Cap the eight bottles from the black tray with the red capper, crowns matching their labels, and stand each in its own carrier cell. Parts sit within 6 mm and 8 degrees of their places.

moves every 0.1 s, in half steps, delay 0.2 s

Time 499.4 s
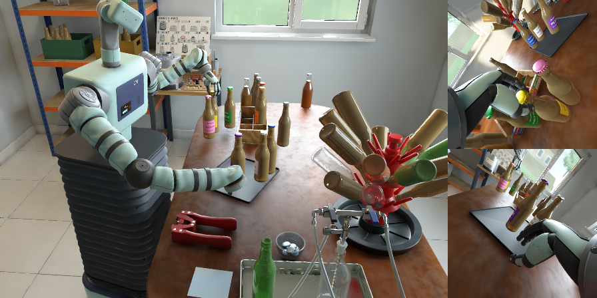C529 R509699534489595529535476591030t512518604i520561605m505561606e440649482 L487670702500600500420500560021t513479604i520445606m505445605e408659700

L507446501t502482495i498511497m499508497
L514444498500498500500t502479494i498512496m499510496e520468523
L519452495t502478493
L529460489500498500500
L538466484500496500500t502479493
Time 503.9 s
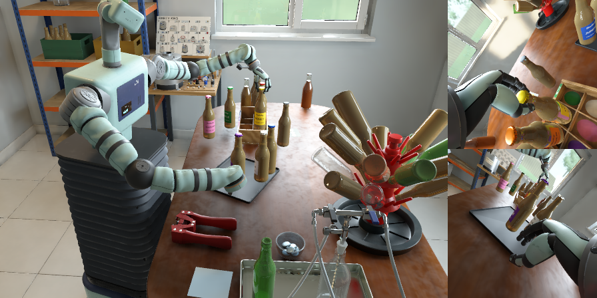C529 R509699534489595529535476591030t512518604i520561605m505561606e439649482 L549662691500600500411500546021t513478604i520446606m505445605e459639700

L496512499
L494514498
L495510496
L497506498t501484496i498510497m500507497
L496502499t500495499i499503499m500503499
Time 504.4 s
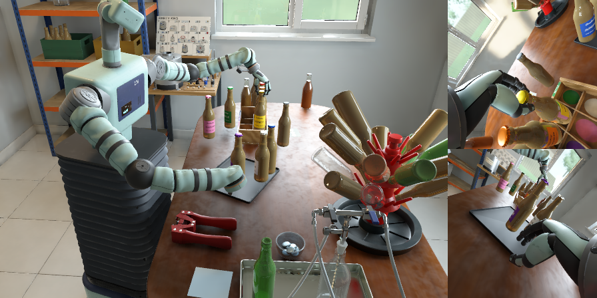C529 R509699534489595529535476591030t512518604i520561605m505561606e439649482 L549666691500600500411500546021t513478604i520446606m505445605e459641699

Lt500501500i500499500m500499500
L496490499t500501500
Lt500501500i500498500m500498500
Lt500502500i500498500m500498500
Lt500505500i500493500m500494500
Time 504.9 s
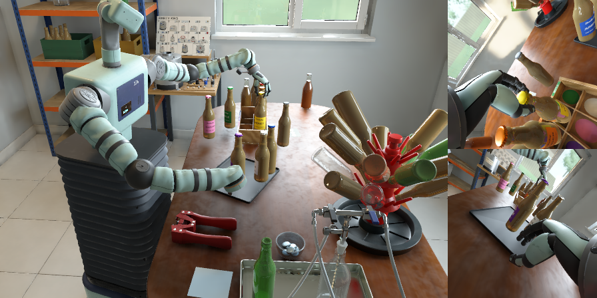C529 R509699534489595529535476591030t512518604i520561605m505561606e439649482 L548667691501600500411500546025t512481605i520444606m504443606e458642699

Lt500509499i500489499m500488499
L497494498t500508500i500490499m501487499
Lm501493500
Lm501499500
hold
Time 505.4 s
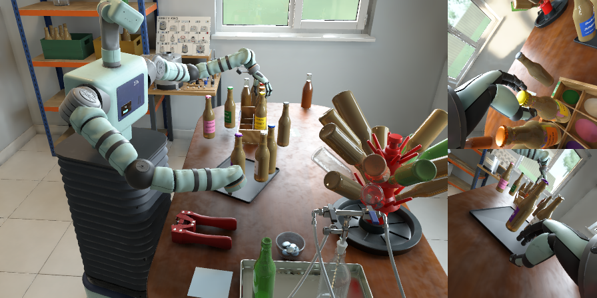C529 R509699534489595529535476591030t512518604i520561605m505561606e439649482 L548667691500600500411500546045t512489604i520433605m505430605e458642699

hold
Lm500501500
hold
hold
L496482499
L494466501
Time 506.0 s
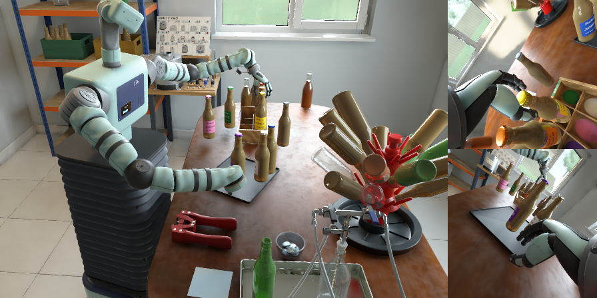C529 R509699534489595529535476591030t512518604i520561605m505561606e439649482 L548667691500600500411500546047t512491605i521431605m506431605e458642699

L489450504500496500500
L480440510500490500500
L455444525500482500500
L432456541500474500500e438484533
L420472547500472500500e429500528
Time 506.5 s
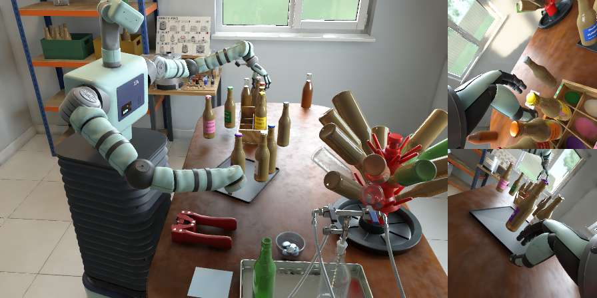C529 R509699534489595529535476591030t512518604i520561605m505561606e439649482 L545656693500600500409500541047t512491605i521431605m506431605e457636702

L416488548499472502500e424510522
L415504550499472502500e422520515
L418514550499472502500e424524509
L426522546500474503500e430528501
L433524539502478501500
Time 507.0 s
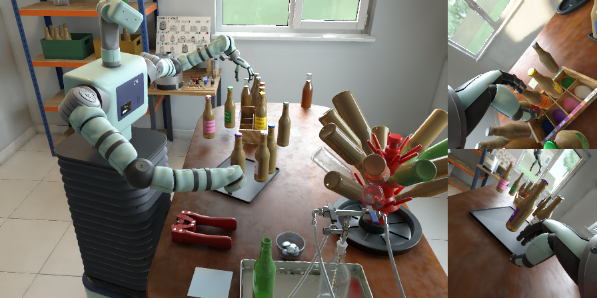C529 R509699534489595529535476591030t512518604i520561605m505561606e440649482 L524653707501600500401501516047t512491605i521431605m506431605e437637709

L448518530500482500500
L464508520499488502500
L481502508
L494498501502498501500
hold
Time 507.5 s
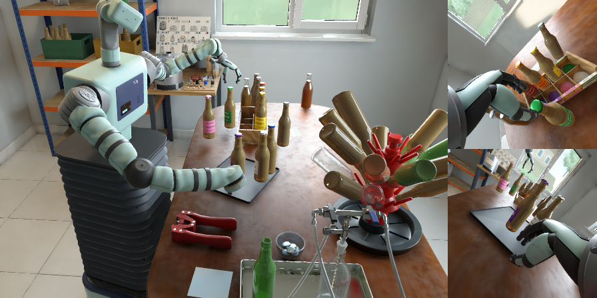C529 R509699534489595529535476591030t512518604i520561605m505561606e440649483 L510658715500600499400500499047t512491605i521431605m506431605e421643709

hold
hold
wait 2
L496510499
L493524499
L493536499
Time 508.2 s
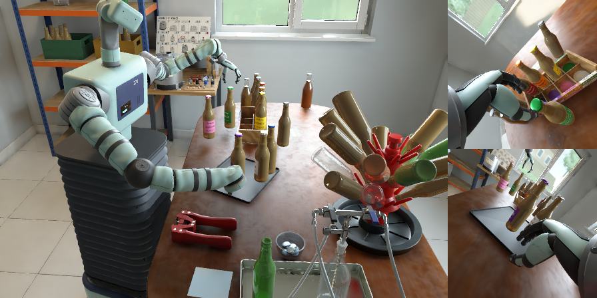C529 R509699534489595529535476591030t512518604i520561605m505561606e440648483 L510658715500600500400500499047t512491605i521431605m506431605e421643709

L496542499t500497500i499503500m500503500
L497538498t500495500i499505500m500505500
L497528498i500505500m500505500
L497512500t500495500i500505500m500505500
Lt500496500i500504500m500505500
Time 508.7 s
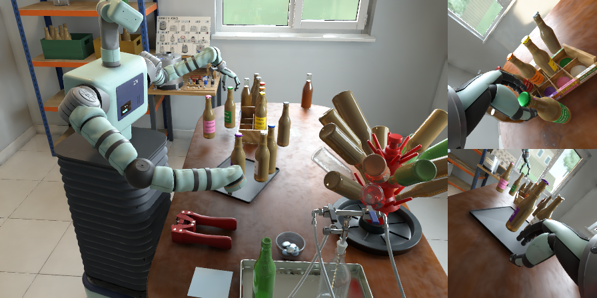C529 R509699534489595529535476591030t512518604i520561605m505561606e440648483 L510669716500600500400500499041t512488605i520435605m506435605e419649706

Lt500496500i500505500m500505500
L497496498t500495500i500504500m500505500
Lt500495500i500504500m500505500
Lt500495500i500504500m500505500
Lt500499500i500504500m499500500
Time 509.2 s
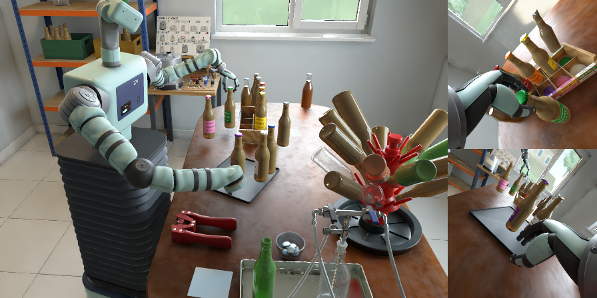C529 R509699534489595529535476591030t512518604i520561605m505561606e440648483 L510670716500600500400500499027t513481605i520441605m506442605e419650706

Li500504500m500499500
Li500505500
Lt501492498i500501499m500503499
Lt502483496i499504499m500507498
Lt502481495i499505498m500508497
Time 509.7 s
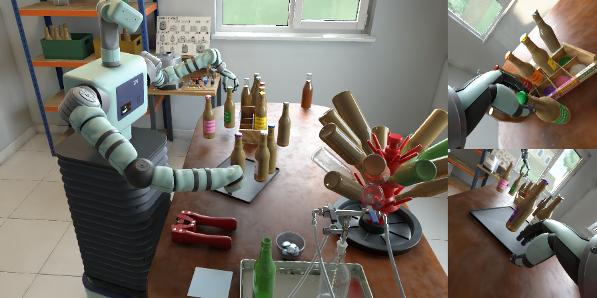C529 R509699534489595529535476591030t512518604i520561605m505561606e440648483 L510670716500600500400500499025t512482605i520446606m505443605e419650706

L498492499i499507498
L497484500m499509497e504500501
L497470500t501482495i499508498
L498450496t501480494i498509497m499511496
L498432493t501479493i498509497m500512495
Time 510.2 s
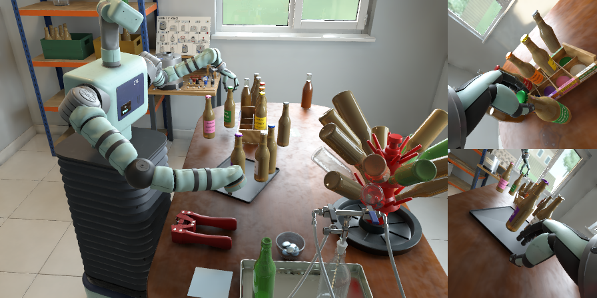C529 R509699534489595529535476591030t512518604i520561605m505561606e440649483 L510669716499600500400499499021t513478604i520446605m505443605e419650706

L497414490500502500500
L500422487500504500500
L505450481500508500500
L508472473500510500500
L511480463498514499500
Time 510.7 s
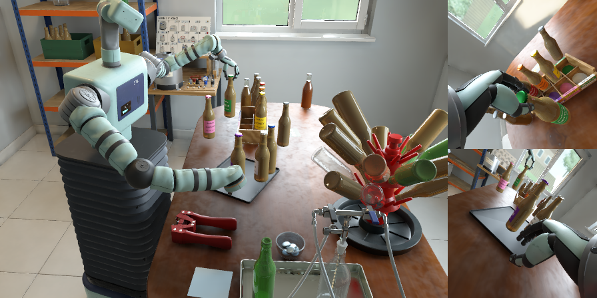C529 R509699534489595529535476591030t512518604i520561605m505561606e440649482 L510652714500600500400500501020t513477604i520446605m505443606e421640710

L516478451498518499500e526498500
L520474439501522498500e533490500
L524474425501526498500
L527480414500530500500
L531488412498532499500
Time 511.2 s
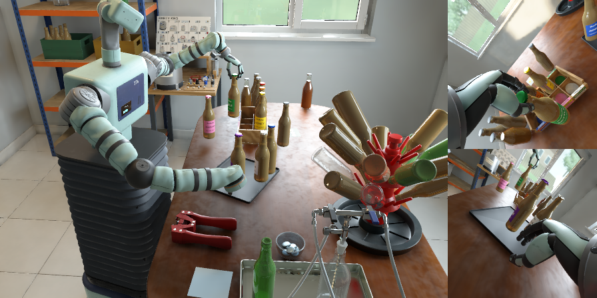C529 R509699534489595529535476591030t512518604i520561605m505561606e440649482 L515648701500600500402500518020t513477604i520446605m505443606e427636711

L537492412498534499500
L544494418498534499500
L553492430498532499500e574482484
L559492445498530499500e575482480
L564492461498528499500e577484474
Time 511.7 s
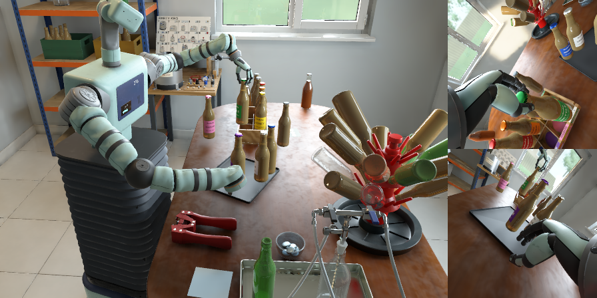C529 R509699534489595529535476591030t512518604i520561605m505561606e440648482 L526647678500600500412500547020t513477604i520446605m505443606e440630710

L559492480498524499500
L549492496500520497500
L539492505500516497500
L528492509500510497500
L518492509501506498500
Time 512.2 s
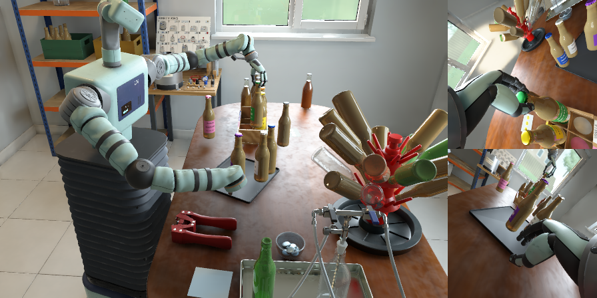C529 R510699534489595529535476591030t512518604i520561605m505561606e439649482 L543647671499600500425500566020t513477604i520446605m505443606e458627704

L511492506500504500500
L503492502500504500500
hold
L497492498501500498500
Lt500480493m500513494
